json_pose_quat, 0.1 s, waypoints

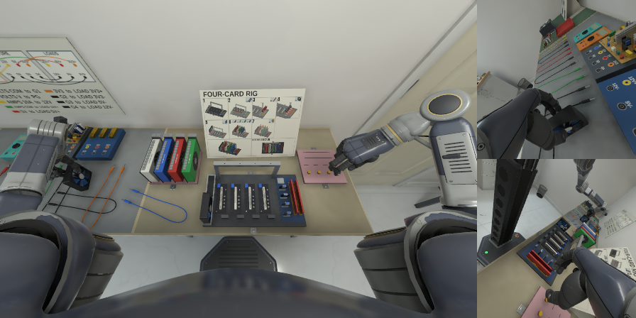R 346 -332 207, 1 0 -100, -18 98 0, 38, tips 15 20 124, 24 73 126, 7 73 126, -10 40 66, -21 39 60. L 402 668 89, 0 0 -100, 29 -96 0, 37, tips 15 -21 124, 24 -73 125, 7 -73 125, -10 -40 66, -22 -39 60. Base. Head 0 57. Camera 103 0 645, 54 0 -84, 0 -100 0
{"right": {"position": [0.346, -0.332, 0.207], "rotation": [0.004, -0.088, 0.996, 0.001], "gripper": 0.038, "thumb": [0.015, 0.020, 0.124], "index": [0.024, 0.073, 0.126], "middle": [0.007, 0.073, 0.126], "ring": [-0.010, 0.040, 0.066], "little": [-0.021, 0.039, 0.060]}, "left": {"position": [0.402, 0.668, 0.089], "rotation": [0.002, -0.989, -0.145, 0.001], "gripper": 0.037, "thumb": [0.015, -0.021, 0.124], "index": [0.024, -0.073, 0.125], "middle": [0.007, -0.073, 0.125], "ring": [-0.010, -0.040, 0.066], "little": [-0.022, -0.039, 0.060]}, "base": [0.000, 0.000, 0.000], "head": [-0.001, 0.999]}

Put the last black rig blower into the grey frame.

{"right": {"rotation": [0.004, -0.084, 0.996, 0.004], "ring": [-0.010, 0.040, 0.065], "little": [-0.022, 0.039, 0.059]}, "left": {"rotation": [0.000, -0.990, -0.142, 0.000], "gripper": 0.027, "thumb": [0.015, -0.027, 0.124], "index": [0.024, -0.068, 0.125], "middle": [0.007, -0.068, 0.125], "ring": [-0.010, -0.041, 0.066], "little": [-0.021, -0.039, 0.060]}, "head": [-0.003, 0.998]}
